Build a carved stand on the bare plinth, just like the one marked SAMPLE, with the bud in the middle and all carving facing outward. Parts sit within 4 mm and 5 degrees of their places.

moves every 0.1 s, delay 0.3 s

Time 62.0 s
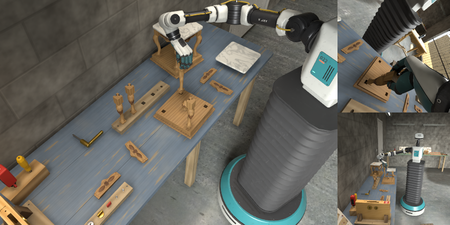C552 R515753525490599486581500442026t516525624i522566626m505567626r488559622l473561609e576699552

R502498502
R502498504
R502499504
R502502501
R502504499
R502504499
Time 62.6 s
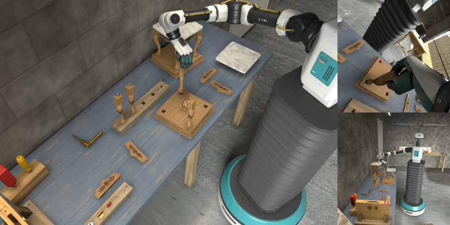C552 R515753526490599486581500442026t516525624i522566626m505567626r488559622l473561609e576698553

R501504499
R501504499
R502504499
R502504499
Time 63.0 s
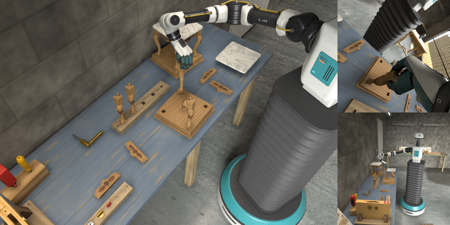C552 R515756526490599486581500442026t516525624i522566626m505567626r488559622l473561609e576700552

R502504499
R501504499
R501504499
R501504499
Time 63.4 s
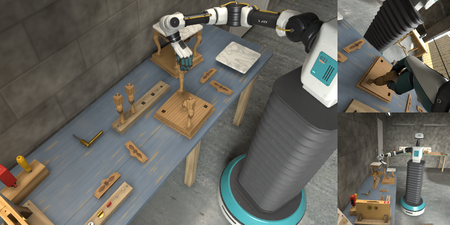C552 R515758526490599486581500442026t516525624i522566626m505567626r488559622l473561609e576702552

R502504499
R502504499
hold
hold
